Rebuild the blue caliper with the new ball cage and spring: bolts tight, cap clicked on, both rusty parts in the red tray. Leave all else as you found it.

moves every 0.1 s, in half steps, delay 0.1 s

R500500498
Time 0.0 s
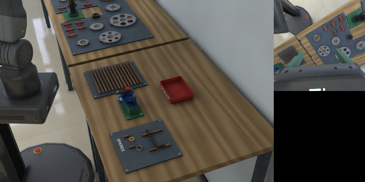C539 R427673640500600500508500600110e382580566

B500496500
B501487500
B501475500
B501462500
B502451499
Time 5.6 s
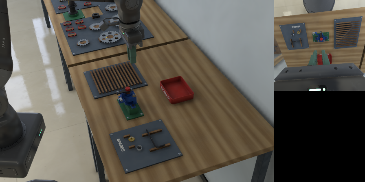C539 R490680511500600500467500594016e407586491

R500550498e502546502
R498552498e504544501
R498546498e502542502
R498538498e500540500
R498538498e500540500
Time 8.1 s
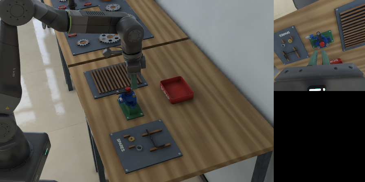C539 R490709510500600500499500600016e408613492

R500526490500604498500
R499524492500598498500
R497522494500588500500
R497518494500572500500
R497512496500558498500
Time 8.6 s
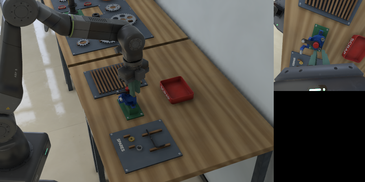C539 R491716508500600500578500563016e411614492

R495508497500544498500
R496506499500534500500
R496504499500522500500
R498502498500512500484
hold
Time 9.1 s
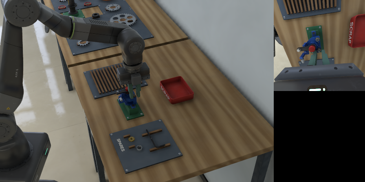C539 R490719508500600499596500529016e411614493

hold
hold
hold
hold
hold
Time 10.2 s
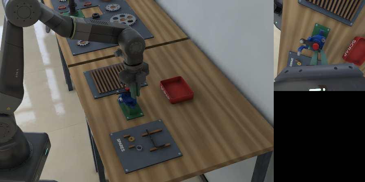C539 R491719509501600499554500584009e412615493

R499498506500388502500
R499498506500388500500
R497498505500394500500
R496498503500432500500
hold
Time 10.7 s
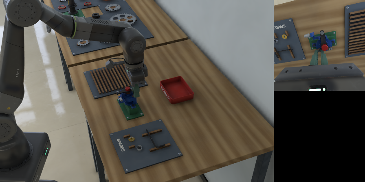C539 R492719510500600500469500595009e412615494

hold
hold
R498498498500502500510
R498498498500510500506
R497498494500548500500
R499498492500588500500
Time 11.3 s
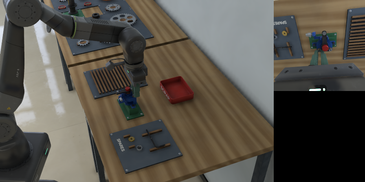C539 R492719511500600500468500595009e412615494

R499498492500608500500
R497498492500610500500
R495498493500610498500
R495498493500612498500
R493500493502612500500
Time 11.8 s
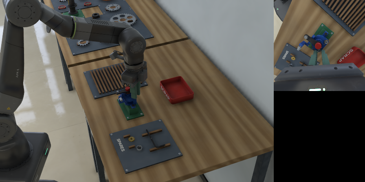C539 R491719509500600499556501583015e412615493

R493500495502604500485
R493498497500566500500
R498498498500520500500
R500498500500460500500
R502498502500412500500
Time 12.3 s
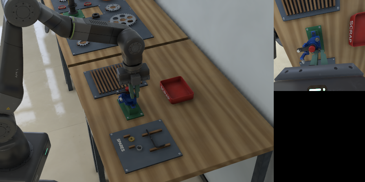C539 R490719508500600500596500527008e411614492

R505498503500390500500
R503498506500388500500
R501498506500388500500
R499498506500386500500
R499498506500386500500
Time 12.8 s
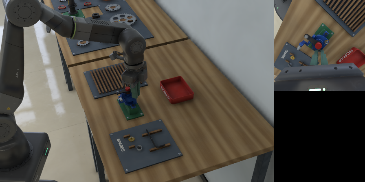C539 R492719509500600500526500597008e412615493

R497498505500394500510
R496498503500436500506
R498498498500486500500
R497498496500544500500
R499498494500588500500
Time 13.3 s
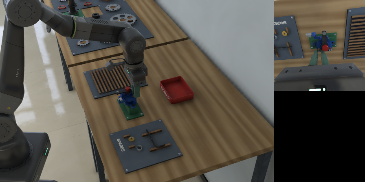C539 R491719510500600500468500595015e412615494

R499498492500608500500
R496498490500610500500
R494498491500610500500
R493498493500612498500
R493500495500612498500
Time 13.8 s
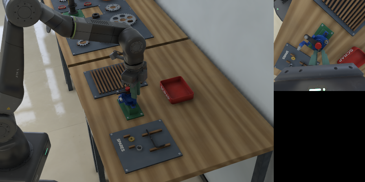C539 R491719509500600499564501577014e412614493

R493500495502604500486
R495498497502568500500
R498498498500520500500
R500498502500460500500
R503498504500412500500
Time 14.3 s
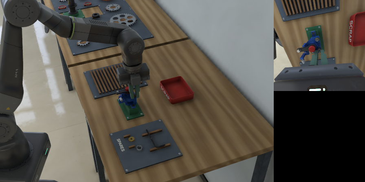C539 R490719508500600500595500530009e411614493

R503498504500390500500
R503498506500386500500
R501498506500386500500
R499498506500386500500
R497498507500386500500
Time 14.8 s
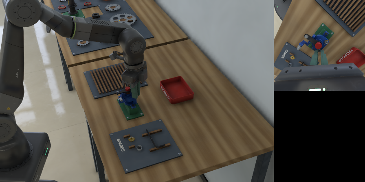C539 R492719509500600500535500594009e412615493

R497498505498396500510
R496498503498436500506
R496498499500486502500
R497498494500544500500
R497498492500588500500
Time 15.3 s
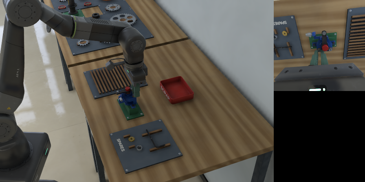C539 R492719510500600500472500596017e412615494

R497498492500608500500
R499498492500610500500
R497498492500610498500
R495498493502612498500
R491498493502612500500
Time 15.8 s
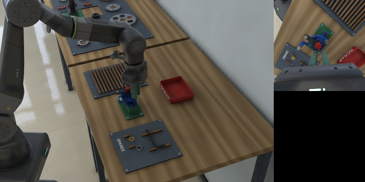C539 R491719509500600499564500576015e412614493

R491500495500604500485
R495500497500566500500
R498498498500520500500
R500498500500460500500
R504498501500412500500
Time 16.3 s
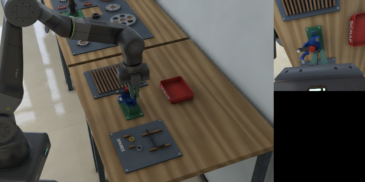C539 R490719508500600499595500530008e411614493

R505498503500390500500
R503498504500386500500
R501498506500386500500
R501498506500388500500
R499498506500388500500
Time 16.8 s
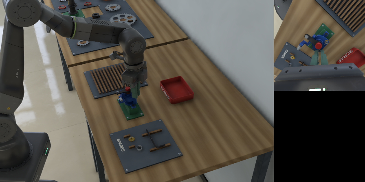C539 R491719509500600500535500594008e412615493

R497498505500394500510
R496498503500434500506
R498498498500486500500
R499498496500544500500
R499498492500588500500
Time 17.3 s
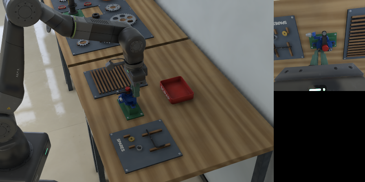C539 R491719510500600500468500595008e412615494

R497498492500608500500
R497498492500612500500
R495498493500612500500
R495498493500610498500
R493498493500610498500
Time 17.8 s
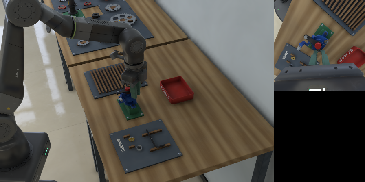C539 R491719509500600499565501576014e412614493

R493498495502604500486
R493498497502568500500
R496500499500520500500
R500500500500460500500
R502500502500412500500
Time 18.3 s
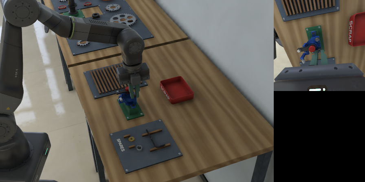C539 R490719508500600500596500527009e411614492

R505500503500390500500
R503498506500386500500
R501500506500386500500
R499500506498388500500
R499500506498388500500
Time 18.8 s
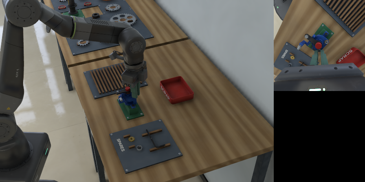C539 R492719509500600500525500597009e412615493

R497500505500394500500
R496500503500432500500
hold
hold
hold
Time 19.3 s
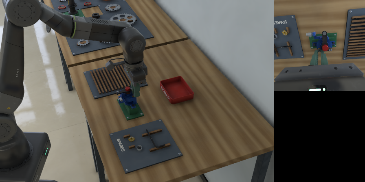C539 R491719511501600500465501594009e412615494

R498500498500502500510
R498500498500510500506
R499500494500548500500
R499498492500588500500
R499498492500608500500
R497498492500610500500
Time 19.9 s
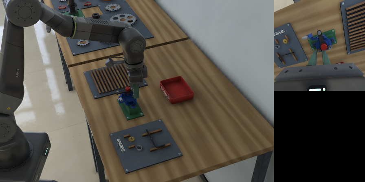C539 R491719510500600499498501600015e412615493

R495498493500610500500
R493498493502612498500
R493498493502612498500
R493498495500604500485
R495498497500566500500
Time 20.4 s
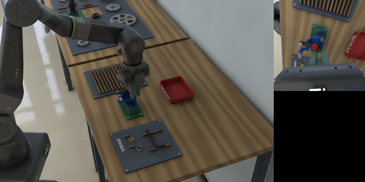C539 R490719508500600500589500545015e411614492

R498498498500520500500
R500498500500460500500
R504498501500412500500
R505498503500390500500
R503498506500388500500
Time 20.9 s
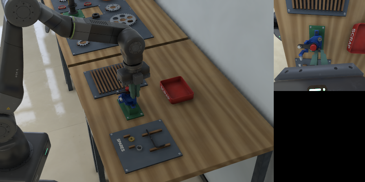C539 R491719508500600499577500564008e412614493

R501498506500388500500
R499498506500386500500
R499498506500386500500
R497498505500394500510
R496498503500436500506
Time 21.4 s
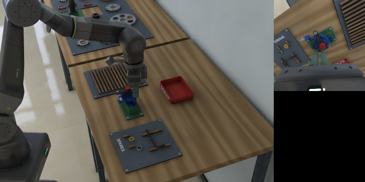C539 R492719510500600500484500599008e412615493

R498498498500486500500
R499498496500544500500
R499498494500588500500
R497500492500608500500
R496498490500610500500
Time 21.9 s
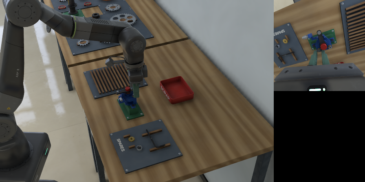C539 R492718510500600500498500600014e412615493

R497498492500610500500
R495498493500612498500
R493500493500612498500
R491498495502604498486
R493498497502568500500
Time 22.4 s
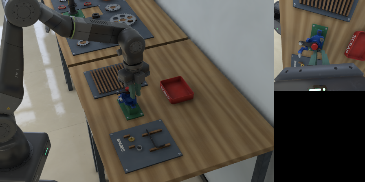C539 R491719508500600499585500553014e411614493

R496498499500520500500
R502498500500460500500
R504498501500412500500
R505498503500390500500
R503498504500386500500
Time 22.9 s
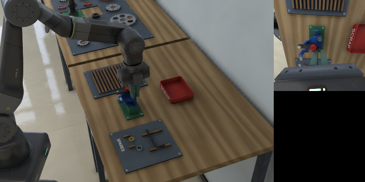C539 R491718508500600500584500555009e411614493

R501498506500388500500
R501498506500388500500
R499498506498386500500
R497498505498394500510
R496498503500436500506
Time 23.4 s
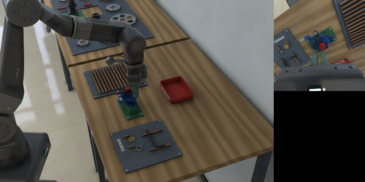C539 R492718510500600500494500600009e412615493

R498498498500486500500
R499498496500544500500
R499498492500588500500
R497500492500608500500
R497500492500610500500
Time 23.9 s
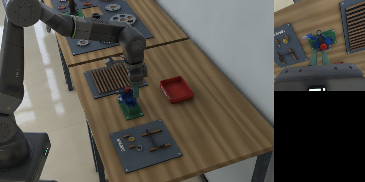C539 R492718510500600499499501600015e412615493

R497498492500610498500
R495498493502610498500
R491498493502612498500
R491498495500604500485
R493498497500568500500
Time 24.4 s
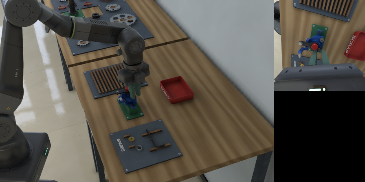C539 R491718508500600500585500553015e411614493

R498498498500520500500
R502498500500460500500
R504498501500412500500
R505500503500390500500
R503500504500388500500
